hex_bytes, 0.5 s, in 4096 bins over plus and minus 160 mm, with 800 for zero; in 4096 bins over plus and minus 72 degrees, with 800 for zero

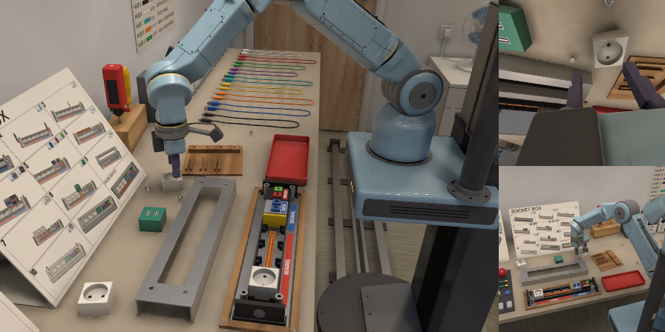R -157 487 826, 0 100 0, -30 0 95, 54. Base. Camera 1405, 0 50 87, 100 -1 0

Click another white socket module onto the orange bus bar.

8538E08B38047FC85E3FC800800800
